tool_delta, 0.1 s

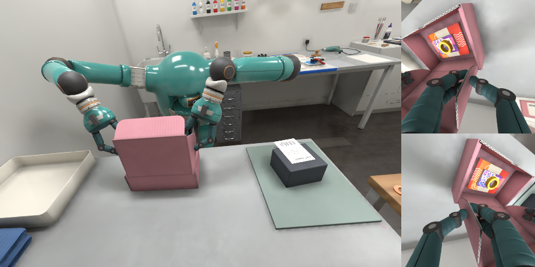R -287 344 446, 41 87 -28, 87 -28 41, 0, tips 0 -9 145, 12 7 147, -12 6 146. L -53 343 443, -42 86 -30, 87 29 -41, 0, tips 0 10 143, 12 -6 146, -12 -7 144. Base. Camera 1293, -5 56 83, 100 9 0

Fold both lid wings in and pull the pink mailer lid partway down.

R501514507501493499500t500510496i500491496m500492495 L501487507498494501500t500493497i500508496m500502499 B500500500
